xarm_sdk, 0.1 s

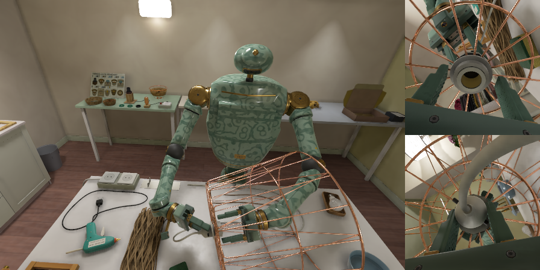R 572 -129 165, 36 93 -1, -25 9 -96, 38. L 562 -74 170, 27 -95 -15, 57 29 -77, 68. Base. Camera 988 -114 794, -86 -9 -51, -13 99 3
right.set_servo_cartesian([572.0, -129.2, 164.6, -90.3, 15.7, -21.2])
right.set_gripper_position(297)
left.set_servo_cartesian([562.2, -73.7, 170.3, -101.3, 38.4, -171.0])
left.set_gripper_position(528)
base.move(0.0, 0.0, 0.0)

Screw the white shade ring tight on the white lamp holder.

right.set_servo_cartesian([572.0, -129.3, 164.6, -90.3, 15.8, -20.8])
right.set_gripper_position(0)
left.set_servo_cartesian([562.9, -73.8, 171.4, -98.7, 11.5, -165.8])
